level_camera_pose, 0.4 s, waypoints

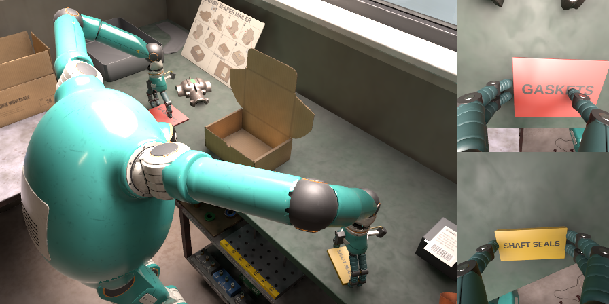R 315 967 685, 1 100 0, 20 0 -98, 105, tips 0 -63 145, 12 59 146, -12 59 146. L -267 964 1415, 2 100 -3, 62 -4 -78, 90, tips 0 65 144, 12 -40 146, -12 -42 146. Base. Camera 982, 0 64 76, 100 0 0
R579742421501600500520500402105t500500500i500500500m500500500 L433741604502600497562496422090t500500500i500500500m500500500 B500500500

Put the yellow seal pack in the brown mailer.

R579742422500600501521501402091t500512502i500489501m500487501 L432741604499600499563499422072t500489502i500494500m500495500
